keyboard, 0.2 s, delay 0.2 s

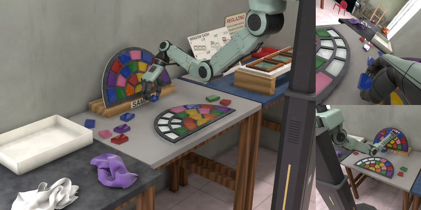R -21 853 2154, 0 100 0, -70 0 -71, 42, tips 20 24 148, 30 85 150, 8 85 150, -13 49 72. Base. Camera 927, 0 39 92, 100 -1 0

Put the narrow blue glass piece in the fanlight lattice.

> d13 r6 s18 e7 x15
